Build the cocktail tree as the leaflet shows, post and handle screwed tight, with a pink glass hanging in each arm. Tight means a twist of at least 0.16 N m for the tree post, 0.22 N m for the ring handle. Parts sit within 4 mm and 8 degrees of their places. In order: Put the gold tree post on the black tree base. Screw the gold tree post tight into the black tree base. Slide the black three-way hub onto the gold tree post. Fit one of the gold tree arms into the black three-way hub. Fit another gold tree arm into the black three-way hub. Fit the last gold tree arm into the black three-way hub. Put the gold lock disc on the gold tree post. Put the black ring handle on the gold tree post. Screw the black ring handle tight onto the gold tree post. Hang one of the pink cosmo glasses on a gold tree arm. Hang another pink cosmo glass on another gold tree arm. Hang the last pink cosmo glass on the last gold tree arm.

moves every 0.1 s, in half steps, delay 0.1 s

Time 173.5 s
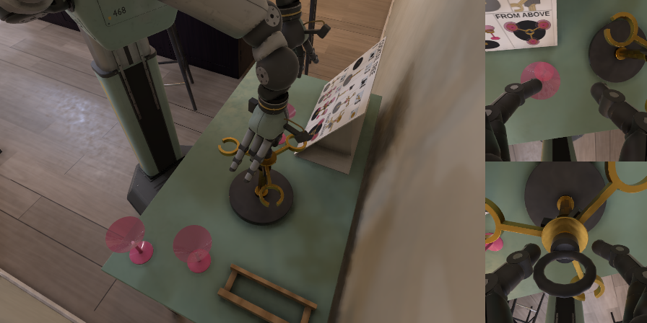C554 R521631355500600500453500412050t500466645i523602629m500533646r477599633e449526363 L540613402520595476444491418050t500535645i523401632m500467646r477398629e547528487

R498498500500388498500t500505500m500495500
R496498500500400498500t500502500m500498500
R496498500500424500500t500507498i500499501m500491498r500502498
R496498502500450500500t500502500i500500499m500498500r500504496
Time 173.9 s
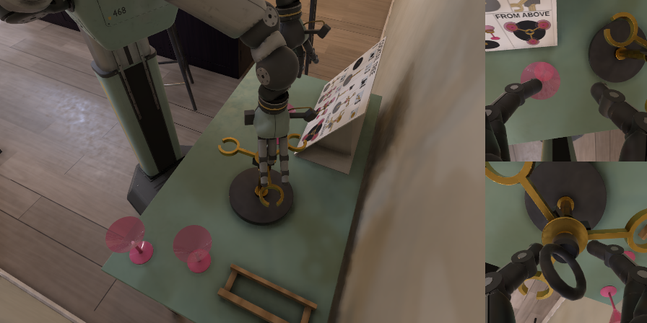C554 R521631355500600500525500403041t500470645i523602629m500528646r477598633e449524366 L540613402520595476444491418050t500535645i523401632m500467646r477398629e547528487

R498498500500478500500t500505499i500499500m500493499r500503497
Rt500499501i500501499m500502501
Ri500504496
R496498500i500504496
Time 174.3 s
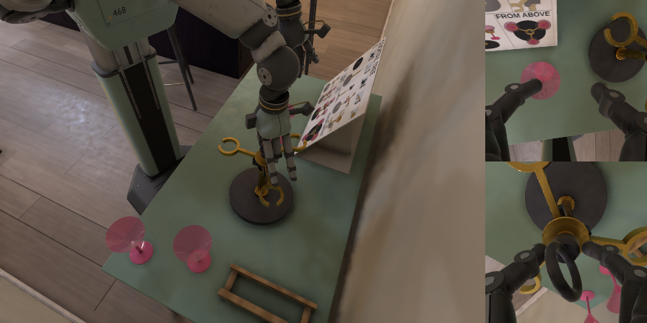C554 R522631355500600500534500406036t500472645i523600632m500526646r477597634e449523367 L540613402520595476444491418050t500535645i523401632m500467646r477398629e547528487

Rt500503500i500503497m500498500r500505495
R496496500t500505500m500496500
Rt500506500
Rt500505500m500496500
Rt500505500m500496500
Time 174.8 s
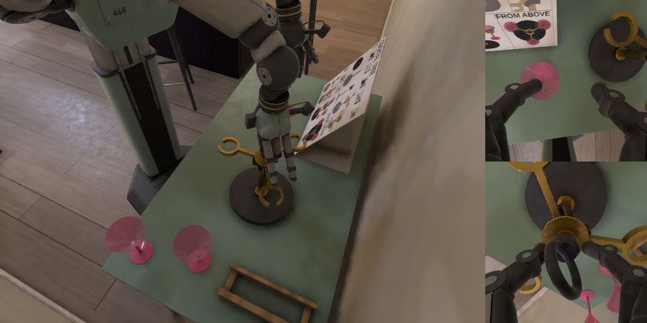C554 R521631355500600500534500406029t500476645i523599632m500523646r477598633e449523367 L540613402520595476444491418050t500535645i523401632m500467646r477398629e547528487

Rt500500499m500496500
Rt500504499m500496499
Rt500516494i500501499m500479491r500503498
Rt500527488i500498502m500464481r500499500
Rt500532484i500495504m500458475r500496503
Rt500530485i500494504m500459476r500494505
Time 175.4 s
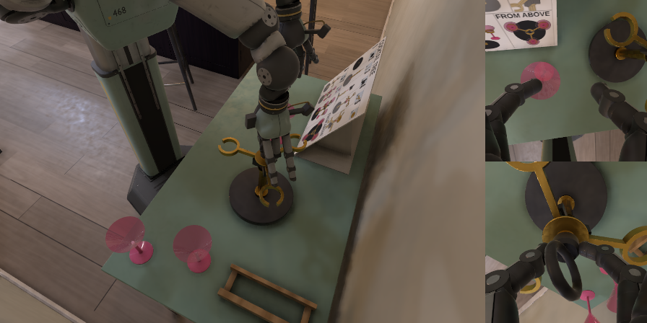C554 R521631355500600500534500406023t500478644i523597634m500519645r477597634e449523367 L540613402520595476444491418050t500535645i523401632m500467646r477398629e547528487

Rt500530485i500494504r500493505
Ri500494504r500493505
Ri500493504r500494504
R496496500500508498500i500493504r500494504
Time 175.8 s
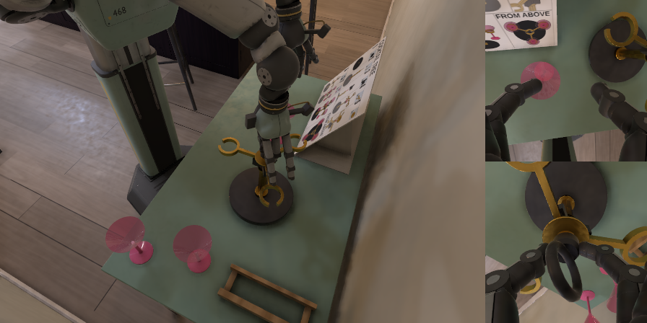C554 R521631355500600500534500406023t500479644i523590639m500519645r477590639e449523367 L540613402520595476444491418050t500535645i523401632m500467646r477398629e547528487

R496496500500532498500i500494504e498518482
R496496500500560498500i500494503e499532470
R496496500500590500500e501544464
R496498500500606500500i500498501
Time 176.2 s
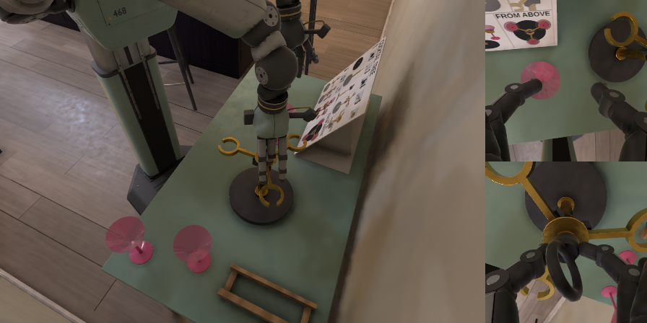C554 R521631355501600500493500400023t500479644i523581644m500519645r477585642e448528361 L540613402520595476444491418050t500535645i523401632m500467646r477398629e547528487

R496498500500614500500i500497501
R494496500500616500500
R494496500500616500500
R496498500502614500500
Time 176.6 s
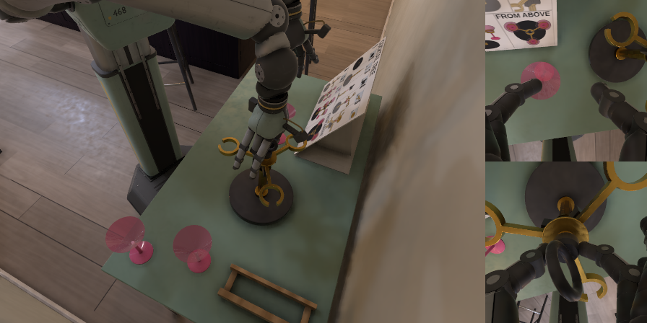C554 R521631355501600499419500441022t500479644i523578645m500519645r477585642e448535356 L540613403520595476444491418050t500535645i523401632m500467646r477398629e547528488

R496498500502614498500
R494496502500612498500
R494498502500616500500e506514500
R496498502500614500500e506506506
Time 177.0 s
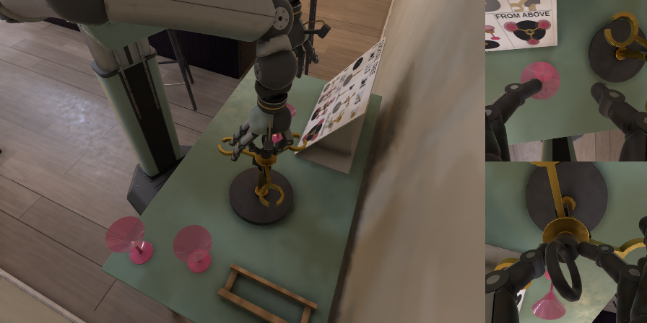C554 R521631355501600500403501523022t500479644i523578645m500519645r477585642e448540354 L540613402520595476444491418050t500535645i523401632m500467646r477398629e547528487

R496496502500616500500e506500508
R496498500502612500500e504504504
R496498502500614500500e504504504
R496496502500614498500e504500504
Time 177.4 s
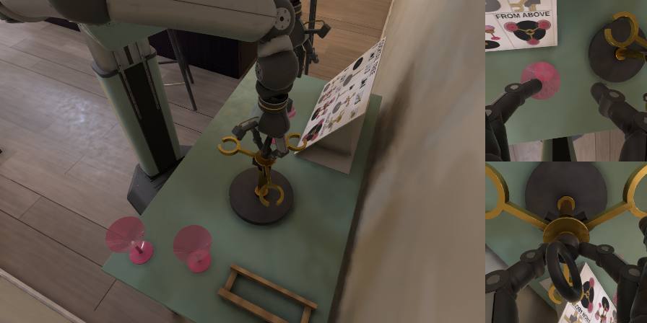C554 R521631355501600500454500589022t500479644i523578645m500519645r477585642e448540354 L540613402520595476444491418050t500535645i523401632m500467646r477398629e547528487

R496498502500616498500e504496506
R496498500500616500500e502502504
R496496500500614500500e506508504
R496498500500606500500e504504504
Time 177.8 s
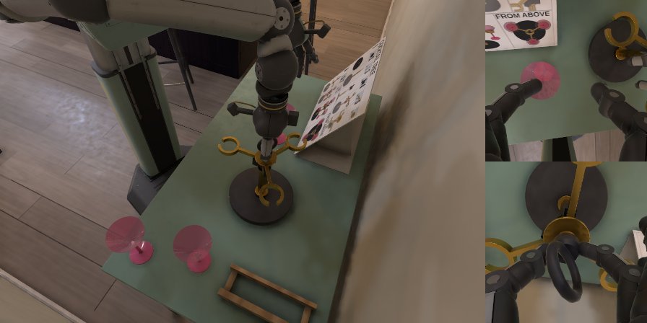C554 R522631355501600500538500592022t500479644i523578645m500519645r477585642e448540354 L540613402520595476444491418050t500535645i523401632m500467646r477398629e547528487

R496498500500578498500
R496496502500548498500
R496496500500522500500
hold
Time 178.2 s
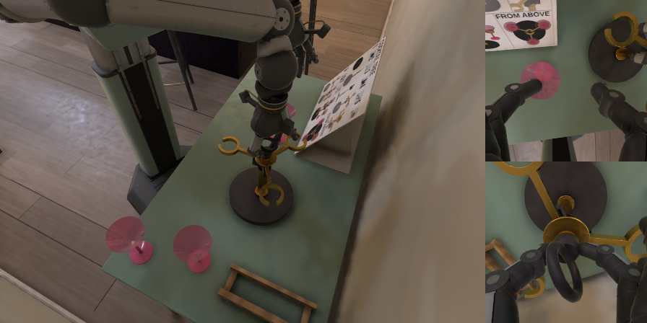C554 R522631355501600500572499569022t500479644i523578645m500519645r477585642e448541354 L540613402520595476444491418050t500535645i523401632m500467646r477398629e547528487

hold
hold
hold
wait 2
R496496500500514500500e504494508
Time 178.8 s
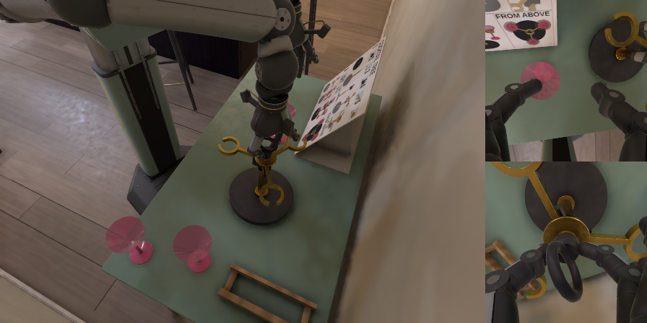C554 R522631355501600500572500569022t500479644i523578645m500519645r477585642e448541354 L540613402520595476444491418050t500535645i523401632m500467646r477398629e547528488

R496496500500528500500e504488510
R496496500500534500500
R496496500500534500500
R496496500500532500500e502502504
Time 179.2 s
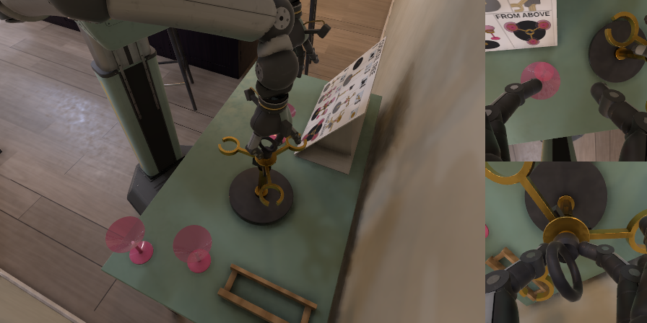C554 R522631355501600500584499554023t500479644i523578645m500519645r477585642e448540354 L540613402520595476444491418050t500535645i523401632m500467646r477398629e547528487

R496496500500532500500e504494508
R496496502500534500500
R496496502500534500500
R496496500500532500500
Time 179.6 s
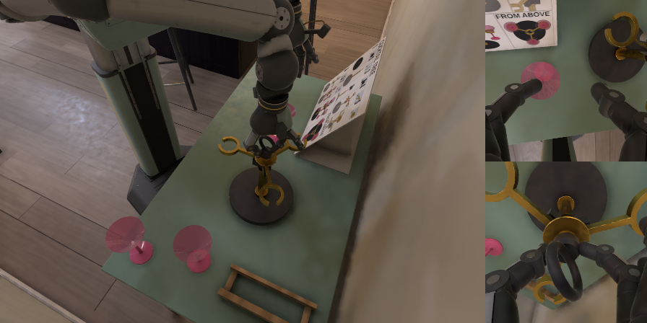C554 R522631355501600500595499532023t500479644i523578645m500519645r477585642e448540354 L540613402520595476444491418050t500535645i523401632m500467646r477398629e547528487

R496496500500532500500e504500506
R496496500500524500500
R496496502500516500500
R496496502500512500500t500529486m500458475e504498506
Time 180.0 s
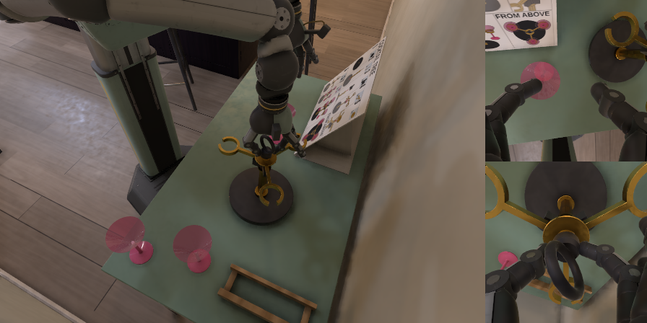C554 R522631354501600500599499513023t500479644i523578645m500519646r477585642e448540354 L540613402520595476444491418050t500535645i523401632m500467646r477398629e547528488

R496496504500510500500
R496496504500510500500
R496496504500512498500
R496496504500512498500
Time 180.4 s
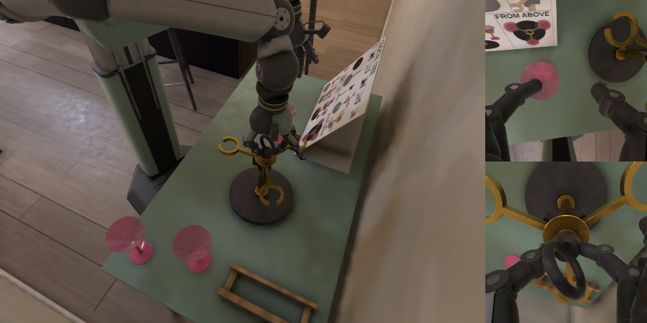C554 R522631354501600500600499505022t500479644i523578645m500519646r477585642e448539354 L540613402520595476444491418050t500535645i523401632m500467646r477398629e547528488

R496496502500512500500
R496496502500512500500
R498496504500512500500
R498496504500512500500
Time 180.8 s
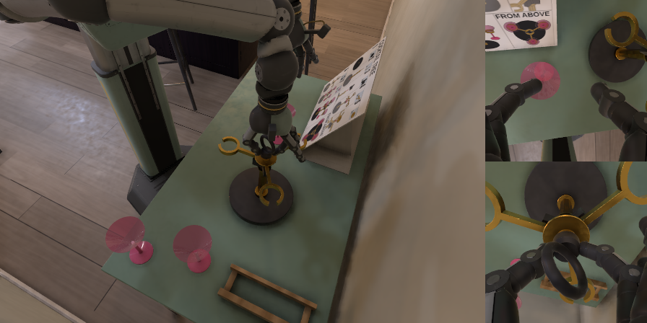C554 R521631354501600499600499498022t500479644i523578645m500519646r477585642e448540354 L540613402520595476444491418050t500535645i523401632m500467646r477398629e547528488

R496496504500510500500
R496496504500512500500
R498496502500512500500e500498504
R498494502500512498500
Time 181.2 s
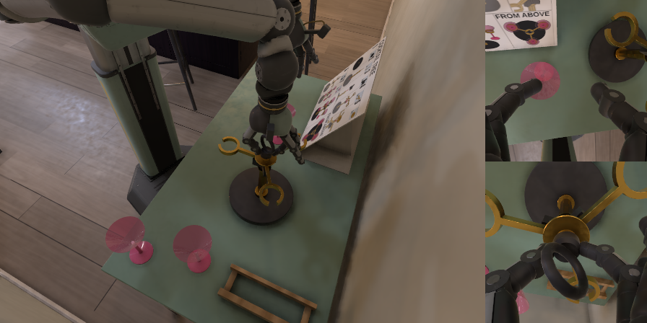C554 R521631354501600499599499489022t500479644i523578645m500519645r477585642e448540354 L540613402520595476444491418050t500535645i523401632m500467646r477398629e547528488

R496494504500512500500
R498496504502512500500e504500506
R498496504502512500500
R498494504500512500500
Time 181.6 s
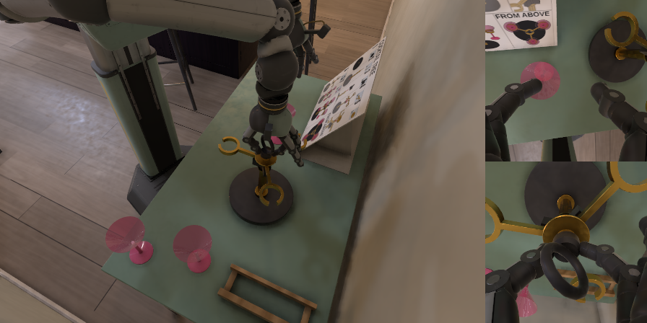C554 R521631354501600500598499481022t500479644i523578645m500519645r477585642e448540354 L540613402520595476444491418050t500535645i523401632m500467646r477398629e547528488

R496498502500498500500
hold
hold
hold
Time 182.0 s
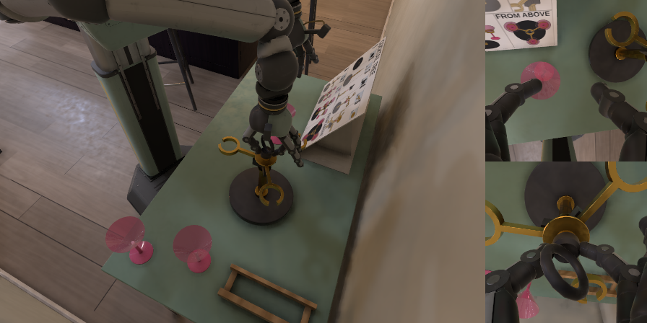C554 R521631355501600500598499481022t500479644i523578645m500519645r477585642e448540354 L540613403520595476444491418050t500535645i523401632m500467646r477398629e547528488

hold
R496496500500512500500
R496496500500526500500
R496498500500532500500e506502506
R496496500500530500500
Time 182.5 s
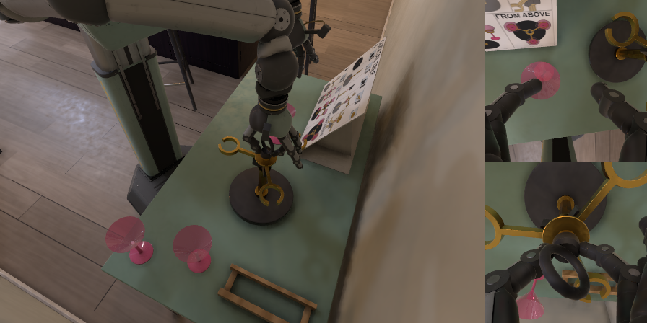C554 R521631355501600500595499469022t500479644i523578645m500519645r477585642e448540354 L540613402520595476444491418050t500535645i523401632m500467646r477398629e547528488

R496496502500518500500
Re506500506
hold
hold
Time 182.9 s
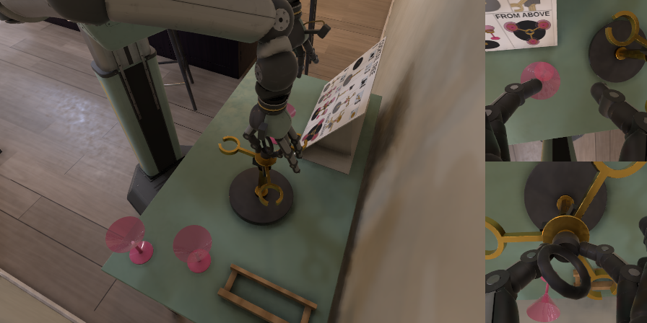C554 R521631354501600500592499460022t500479644i523578645m500519645r477585642e448539354 L540613402520595476444491418050t500535645i523401632m500467646r477398629e547528488

Rt500522491m500467483
Rt500508498m500488496
Rt500499500m500500501
Rm500501500
Rt500499500
Rm500500499
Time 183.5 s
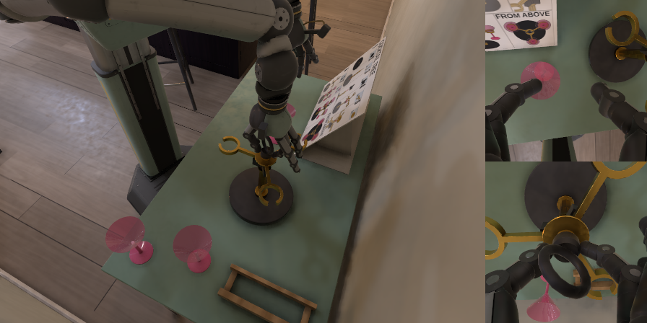C554 R521631355501600500592499460027t500477645i523578645m500522647r477585642e448539354 L540613403520595476444491418050t500535645i523401632m500467646r477398629e547528488

Rt500498499m500502499
Rt500493500i500508496m500507500r500506496
Rt500489500i500514492m500510500r500509494
Rt500492501i500514492m500508501r500513491
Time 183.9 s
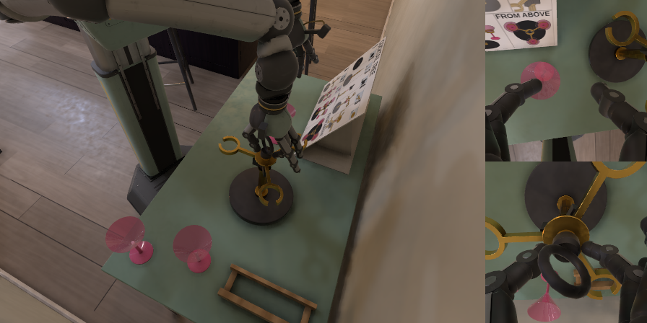C554 R521631355501600500591499459034t500474644i523581643m500525646r477587641e448539354 L540613402520595476444491418050t500535645i523401632m500467646r477398629e547528488

Ri500513491r500512491
Ri500511492m500501500
Ri500509493r500505495
Rr500503497
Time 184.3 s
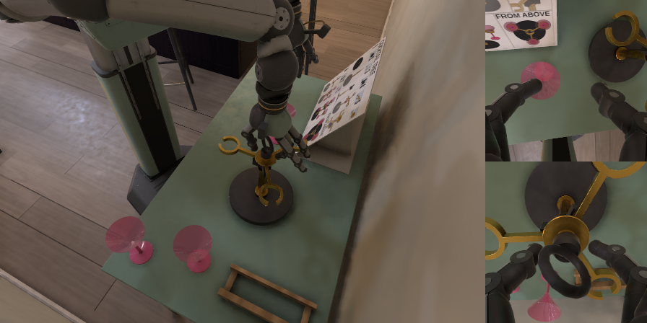C554 R521631355501600500591499459046t500467645i523598632m500531646r477600631e448539354 L540613402520595476444491418050t500535645i523401632m500467646r477398629e547528487

Ri500504497
Rr500504496
Rr500504496
hold
R496496500t500498500m500502501
R496484500t500495500m500506501
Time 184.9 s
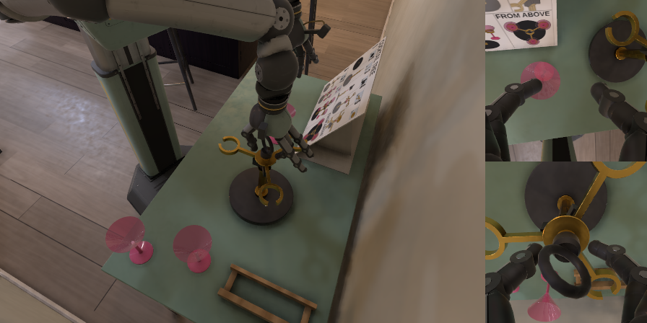C554 R521631355501600500591499459046t500467645i523603629m500531646r477599633e448539354 L540613402520595476444491418050t500535645i523401632m500467646r477398629e547528487

R496470500t500491500m500509501
R496460502t500489500m500511500
R496456502t500488500m500511500
R492456496500496498500t500487500m500512500e496466512
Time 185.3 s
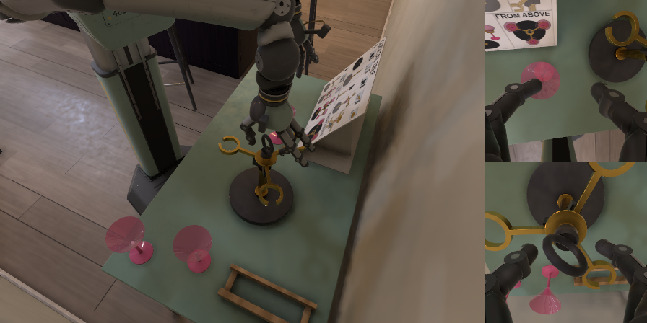C554 R521623355501600500591499459066t500458645i523603629m500542647r477599633e447535355 L540613402520595476444491418050t500535645i523401632m500467646r477398629e547528487

R490460490498490496500t500487500m500512500
R480464482492482490500t500487499m500512499
R474470476488472482500t500487499m500512499
R470474473482458476500
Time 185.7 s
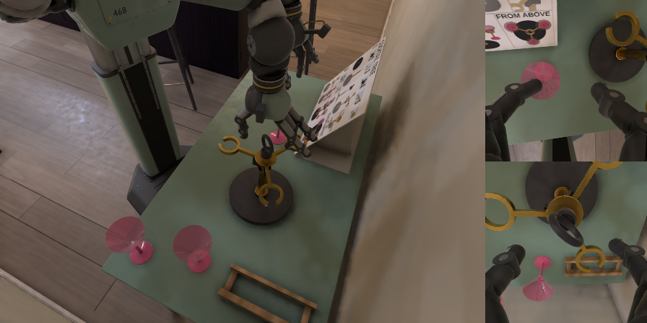C554 R519616351509599495596490472094t500444645i523603629m500556647r477599633e438527351 L540613403519595476444491418050t500535645i523401632m500467646r477398629e547528487

R468474473478448476500t500494500
R468474477474440480500
R468478477472436486500e434470477
R466482475474434496500e448472487
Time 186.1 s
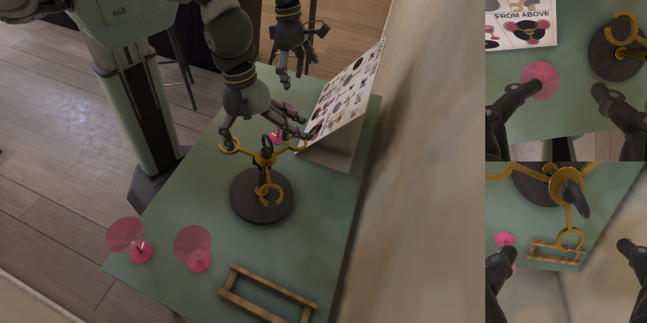C554 R513611345529595485595474518105t500438645i523603629m500560646r477599633e422520343 L540613402520595476444491418050t500535645i523401632m500467646r477398629e547528488

R464486473476434506500e460476495
R464490473478434512500
R462494475478436514500
R462500477478436514500
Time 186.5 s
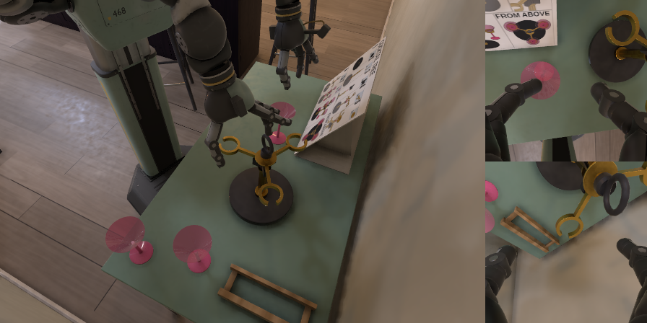C554 R506609339530594483575488565105t500437645i523603629m500560646r477599633e413515342 L540613402520595476444491418050t500535645i523401632m500467646r477398629e547528488

R462506477478436516500
R464512477478434516500e480506486
R464516477478434516500e480518480
R466520477480436516500e482514484
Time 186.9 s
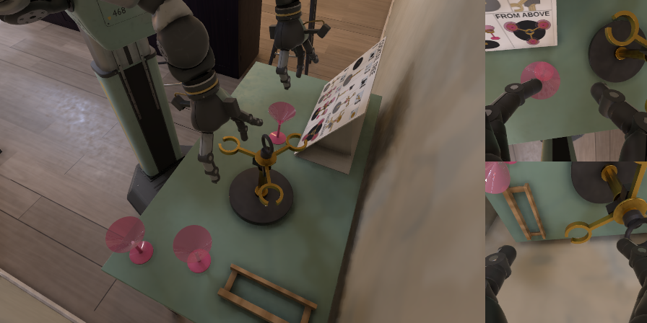C554 R498611334529594482534508594105t500437645i523603629m500560646r477599633e408516339 L540613402520595476444491418050t500535645i523401632m500467646r477398629e547528487

R468522477480436516500e484518482
R470522479480434514500e484520482
R470526479480434516500e484526480
R472526480480436516500e488526482
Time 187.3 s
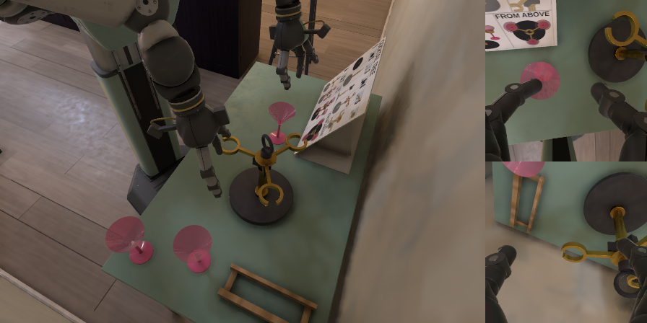C554 R492617329527594481484524596105t500437645i523603629m500560646r477599633e404520335 L540613402520595476444491418050t500535645i523401632m500467646r477398629e547528487

R476526480480436514500e488530480
R476528480480434516500e488528482
R476530478480434516500e490532482
R476530478480434516500e490530484
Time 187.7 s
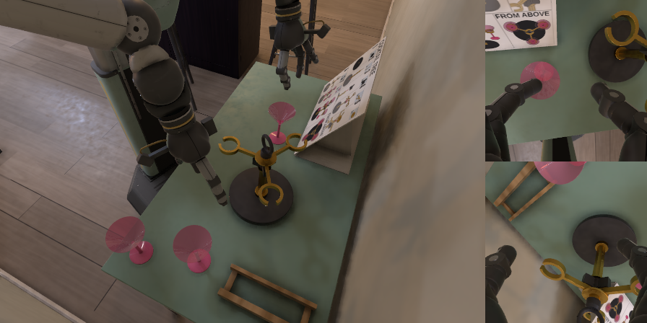C554 R487623324526594479439533572105t500437645i523603629m500560646r477599633e400525331 L540613402520595476444491418050t500535645i523401632m500467646r477398629e547528488

R478530478480434516500e490532482
R480530480480434516500e492530484
R480530478482434518500e492532486
R480530478482436520500e494536486
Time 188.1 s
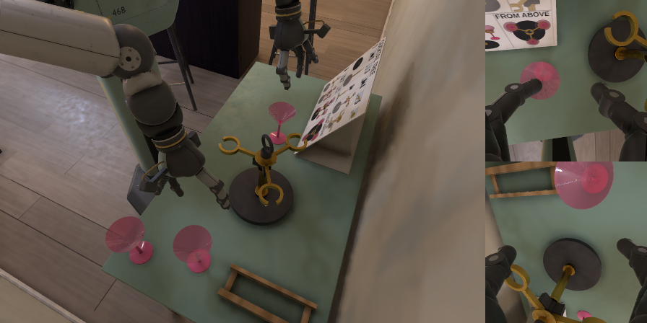C554 R483630319525594478409531529105t500437645i523603629m500560646r477599633e397532328 L540613402520595476444491418050t500535645i523401632m500467646r477398629e547528487

R480530478480436520500e498534488
R482528478480436522500e506530490
R480528478480438526500e512524494
R480528478482448524500e514520496
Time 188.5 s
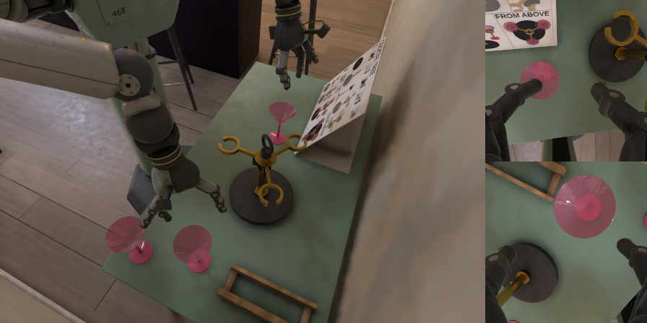C554 R479637313520595474403515479105t500437645i523603629m500560646r477599633e398538326 L540613402520595476444491418050t500535645i523401632m500467646r477398629e547528488

R480526478484458520500e508526494
R478518482488470514500e500520494
R478510490492480510500e496510496
R488502498
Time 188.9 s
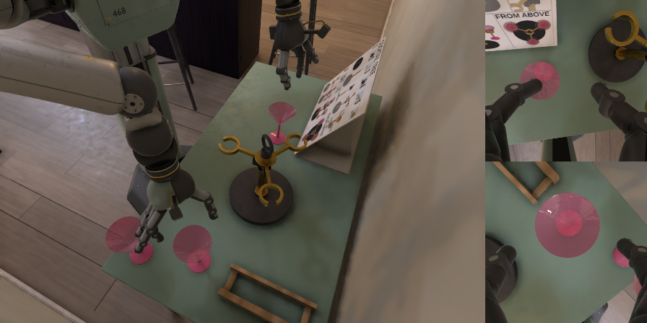C554 R475642309516594470411501455105t500437645i523603629m500560646r477599633e397541324 L540613402520595476444491418050t500535645i523401632m500467646r477398629e547528487

hold
R498498502500500500500
hold
hold
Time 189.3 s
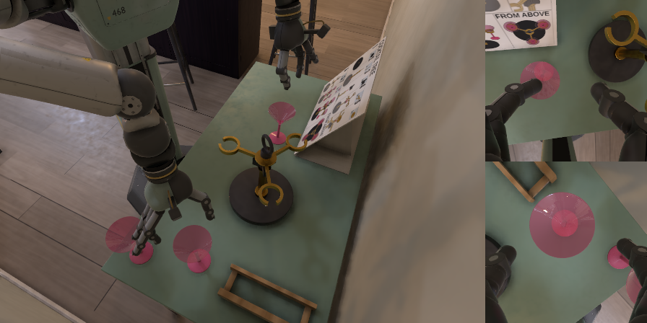C554 R474642309515594470411500454105t500437645i523603629m500560646r477599633e397542324 L540613402520595476444491418050t500535645i523401632m500467646r477398629e547528487

hold
hold
R500498502
R502498502
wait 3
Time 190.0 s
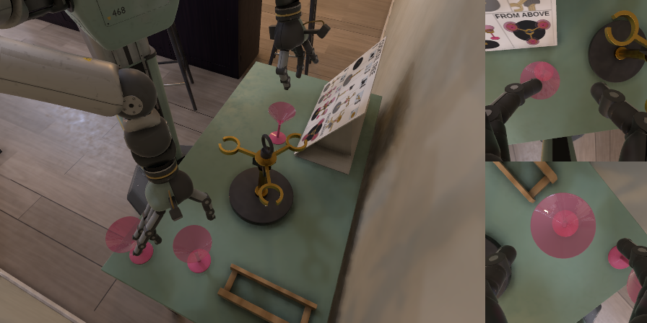C554 R475642309515594470411500454105t500437645i523603629m500560646r477599633e397542324 L540613402520595476444491418050t500535645i523401632m500467646r477398629e547528487

Rt500499500i500499501m500501500r500503498
Rt500496501i500492506m500504501r500496503
Rt500491501i500482513m500509501r500489508
Rt500490500i500477514r500478513
Rt500493500i500478512m500509500r500480511
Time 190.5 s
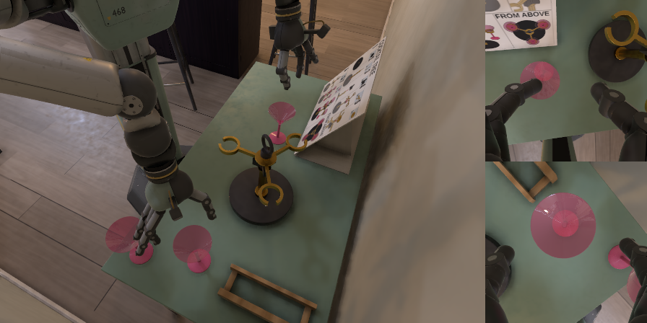C554 R475642309516594470411500454118t500432646i523592637m500567647r477593637e397542324 L540613402520595476444491418050t500535645i523401632m500467646r477398629e547528487

Rt500494499r500485507
Ri500493503
hold
Rt500499500
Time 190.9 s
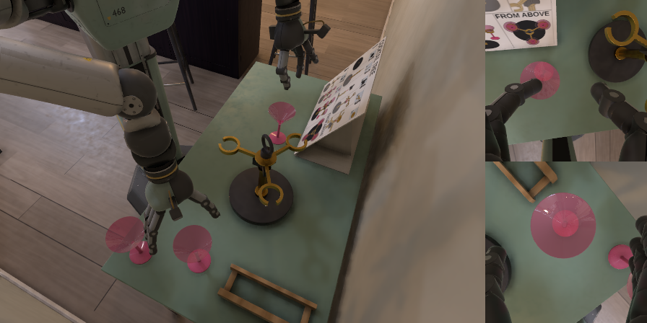C554 R475642309516594470411500454126t500424645i523574646m500574647r477575646e397542324 L540613402520595476444491418050t500535645i523401632m500467646r477398629e547528487

Rt500504500i500496500m500496499r500495500
Rt500508500i500493500m500493499r500492500
Rt500511500i500490500m500490499r500490500
Rt500509500i500495500m500496500r500495500
Rt500502500i500495500m500495500r500495500
